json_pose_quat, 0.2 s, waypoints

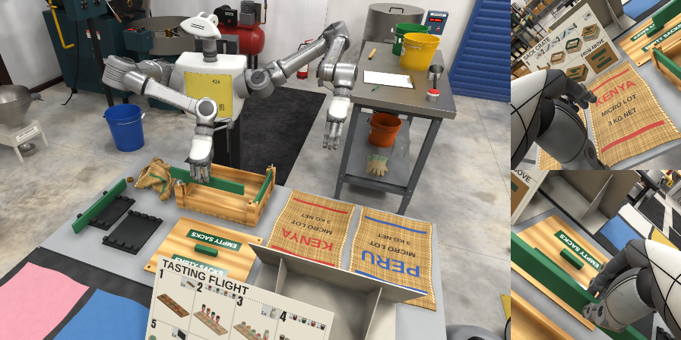R 680 102 189, -4 1 -100, 99 -10 -4, 5, tips 17 39 134, 24 61 135, 6 59 135, -12 57 131. L 481 527 273, 0 -1 -100, -99 16 0, 104, tips 9 10 133, 25 -112 135, 6 -113 135, -11 -113 131. Base. Camera 1584 356 918, -80 -7 -60, -11 99 2
{"right": {"position": [0.680, 0.102, 0.189], "rotation": [0.017, -0.741, -0.671, 0.009], "gripper": 0.005, "thumb": [0.017, 0.039, 0.134], "index": [0.024, 0.061, 0.135], "middle": [0.006, 0.059, 0.135], "ring": [-0.012, 0.057, 0.131]}, "left": {"position": [0.481, 0.527, 0.273], "rotation": [0.002, 0.646, -0.763, 0.002], "gripper": 0.104, "thumb": [0.009, 0.010, 0.133], "index": [0.025, -0.112, 0.135], "middle": [0.006, -0.113, 0.135], "ring": [-0.011, -0.113, 0.131]}, "base": [0.000, 0.000, 0.000]}

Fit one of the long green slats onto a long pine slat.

{"right": {"position": [0.675, 0.121, 0.180], "rotation": [0.017, -0.758, -0.652, 0.008], "gripper": 0.000, "thumb": [0.016, 0.061, 0.125], "index": [0.023, 0.048, 0.130], "middle": [0.006, 0.050, 0.130], "ring": [-0.012, 0.055, 0.130]}, "left": {"position": [0.481, 0.528, 0.272], "rotation": [0.002, 0.646, -0.763, 0.003]}}
